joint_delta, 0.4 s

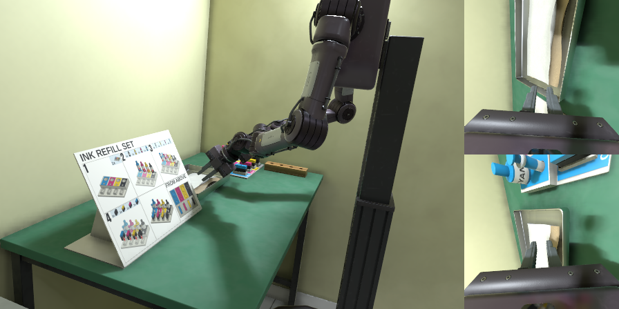R joints -6 20 -38 91 23 -37 -65, 489 -139 96, 70 0 -71, -71 1 -70, 18. L joints 4 19 -55 85 32 -41 120, 488 74 94, 71 0 -71, -71 0 -71, 18. Torso joints 945. Base. Camera -31 1207 499, 33 -91 -25, -93 -36 9

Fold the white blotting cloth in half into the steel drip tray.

R493505498515507494496500 L496504498514508493494500 B500500500
